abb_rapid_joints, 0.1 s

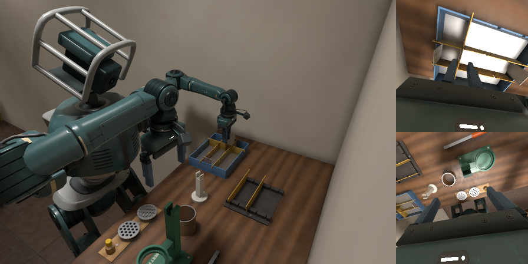R joints 123 19 -87 99 -57 98 -97, 352 -19 307, 0 0 -100, 0 -100 0, 110. L joints 88 119 -91 121 -90 87 8, 215 522 80, 0 0 -100, 12 -99 0, 25. Torso joints 323. Base. Camera 739 -400 741, -51 69 -51, 80 60 1
T_ROB_R: MoveAbsJ [123.0,18.8,-86.7,98.8,-56.7,98.1,-96.6], vmax, fine, tool0;
T_ROB_R: g_MoveTo 110.0;
T_ROB_L: MoveAbsJ [87.6,119.4,-90.6,120.8,-90.4,87.1,8.4], vmax, fine, tool0;
T_ROB_L: g_MoveTo 24.6;
Set_torso [322.6];
Set_base [0.0,0.0,0.0];

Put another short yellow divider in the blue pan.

T_ROB_R: MoveAbsJ [122.7,18.9,-86.9,99.0,-56.9,97.8,-96.6], vmax, fine, tool0;
T_ROB_L: MoveAbsJ [88.4,114.5,-88.0,120.8,-88.9,90.6,20.9], vmax, fine, tool0;
Set_torso [324.7];
Set_base [-0.1,0.0,0.0];
